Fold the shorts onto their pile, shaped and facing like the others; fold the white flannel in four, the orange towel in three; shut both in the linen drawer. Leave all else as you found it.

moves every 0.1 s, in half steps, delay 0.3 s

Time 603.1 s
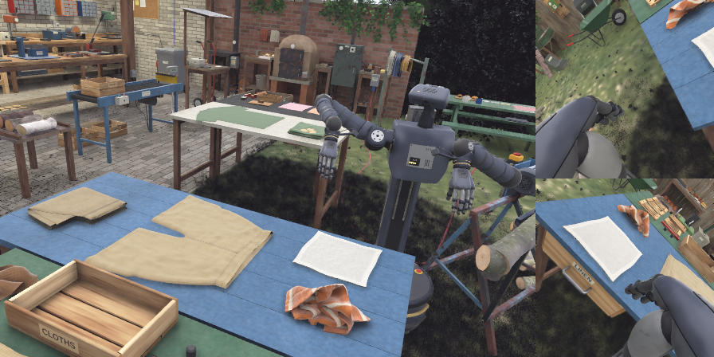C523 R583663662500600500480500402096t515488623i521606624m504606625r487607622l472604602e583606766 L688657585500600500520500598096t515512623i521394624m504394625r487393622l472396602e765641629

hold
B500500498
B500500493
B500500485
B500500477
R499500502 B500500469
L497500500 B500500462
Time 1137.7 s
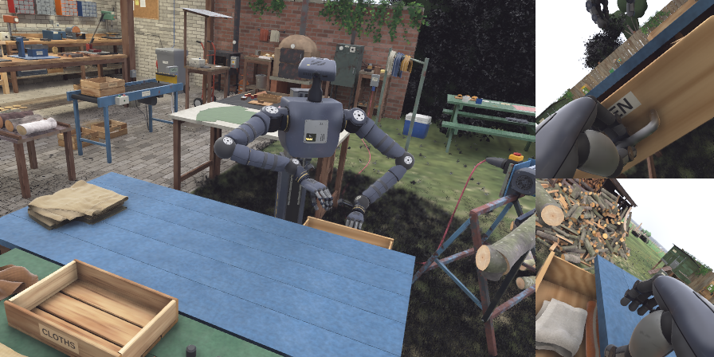C523 R575692629530591470566458438056t515511625i521582626m504583625r488583622l473585609e465640648 L613738649477581447533558574000t516462623i521453623m505455622r488451620l472447610e689663720

L482490453
L480490455
L480490455
L482490453
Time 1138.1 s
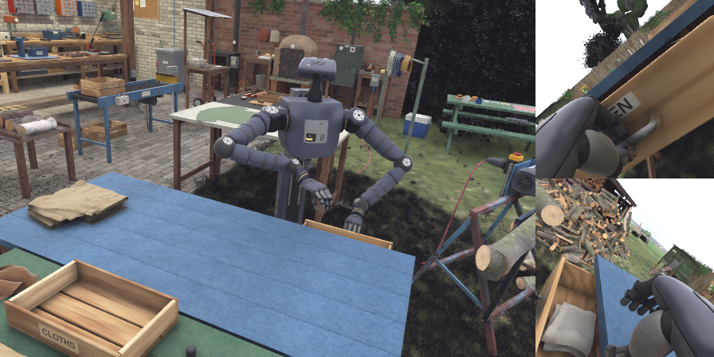C523 R575692629530591470566458438056t515511625i521582626m504583625r488583622l473585609e465640648 L609738642477581447533558574000t516462623i521453623m505455622r488451620l472447610e685665715

L482488453
L482488453
L480488455
L484488457
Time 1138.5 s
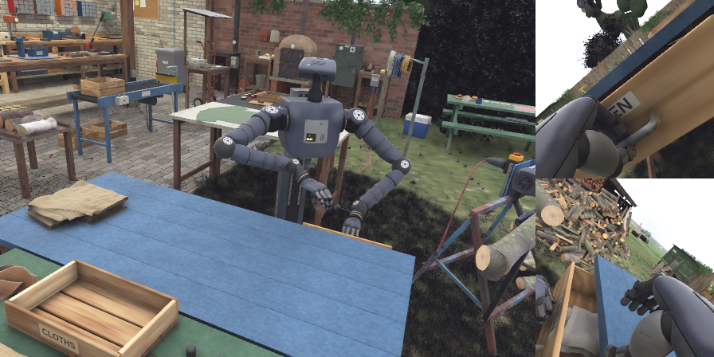C523 R575692629530591470566458438056t515511625i521582626m504583625r488583622l473585609e465640648 L605738633477581447533558574000t515461623i521453623m505455622r488451620l472447610e682667709

L485488463
L487488469
L492488477
L496488485
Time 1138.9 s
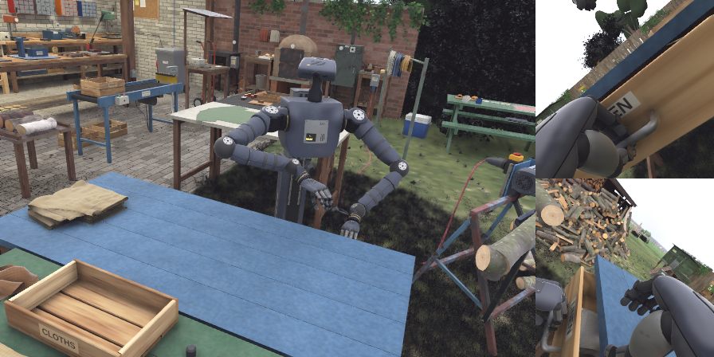C523 R575692629530591470566458438056t515511625i521582626m504583625r488583622l473585609e465640648 L602738626477581447533558574000t515461623i521453623m505455622r488451620l472447610e678668704

hold
hold
L498488489
L495488487
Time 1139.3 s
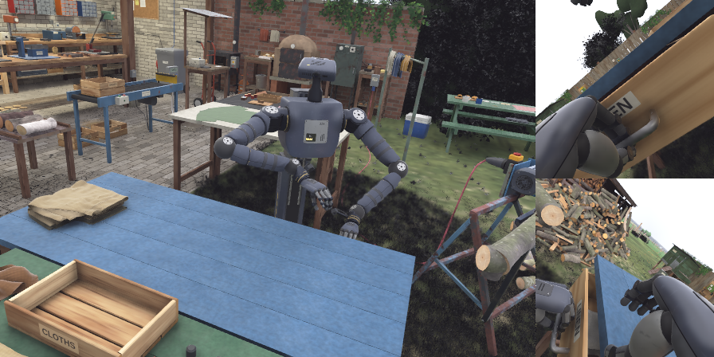C523 R575692629530591470566458438056t515511625i521582626m504583625r488583622l473585609e465640648 L601738622477581447533558574000t515461623i521453623m505455622r488451620l472447610e676668702

L494488484
L494488484
L494488484
L494488484
L495488482
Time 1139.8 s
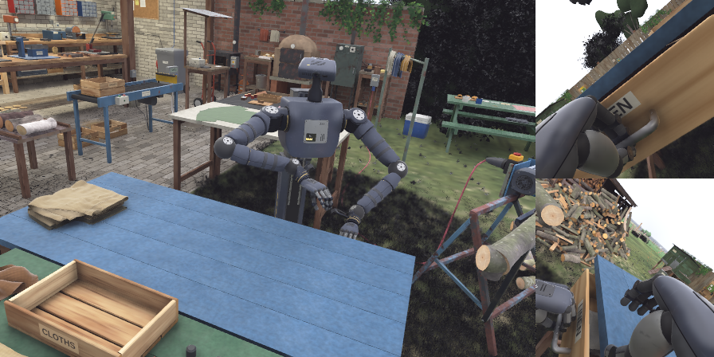C523 R575692629530591470566458438056t515511625i521582626m504583625r488583622l473585609e465640648 L600738622477581447533558574000t515461623i521453623m505455622r488451620l472447610e675669702

L495488482
L494488484
L494488484
L495488482
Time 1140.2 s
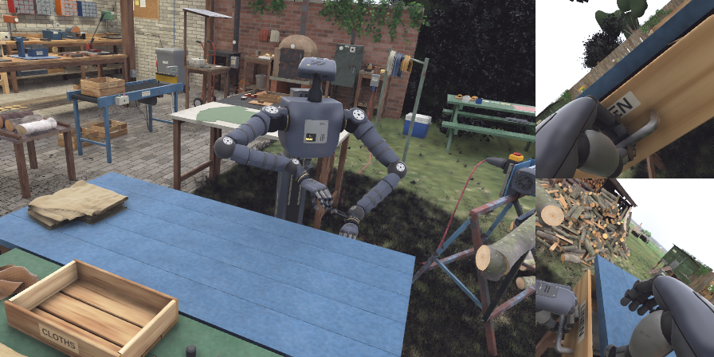C523 R575692629530591470566458438056t515511625i521582626m504583625r488583622l473585609e465640648 L599738620477581447533558574000t515461623i521453623m505455622r488451620l472447610e674669701

L495488482
L494488484
L494488484
L495488482
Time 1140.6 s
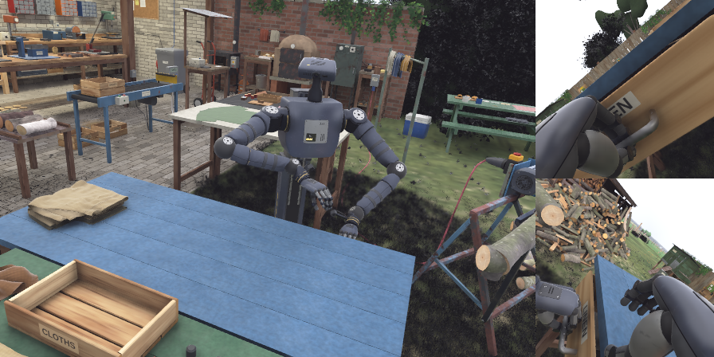C523 R575692629530591470566458438056t515511625i521582626m504583625r488583622l473585609e465640648 L599738618477581447533558574000t515461623i521453623m505455622r488451620l472447610e673669700

L495488482
L495488482
L495488482
L494488484
